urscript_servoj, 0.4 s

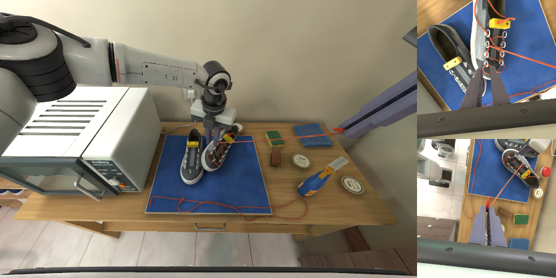R joints 102 69 -59 122 117 -108 -30, 338 -262 421, 15 20 -97, 99 1 16, 5. L joints 103 3 -114 76 -75 70 47, 506 -14 186, 8 0 -100, -36 -93 -3, 16. Torso joints 363. Base. Head 0 49. Camera 148 0 609, 66 0 -75, 0 -100 0
servoj([1.7795, 1.2128, -1.0220, 2.1293, 2.0456, -1.8866, -0.5252]) # right
rq_move(245) # right
servoj([1.8064, 0.0611, -1.9875, 1.3282, -1.3110, 1.2209, 0.8164]) # left
rq_move(224) # left
set_torso([0.363])
set_base([0.000, 0.000, 0.0000])
set_head([0.0017, 0.8501])

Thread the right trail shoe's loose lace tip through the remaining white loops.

servoj([1.8080, 1.2272, -0.9973, 2.1067, 2.0909, -1.9358, -0.5306]) # right
rq_move(255) # right
servoj([1.8114, 0.0649, -1.9837, 1.3295, -1.3055, 1.2291, 0.8130]) # left
set_base([0.000, 0.000, -0.0001])
set_head([0.0005, 0.8485])
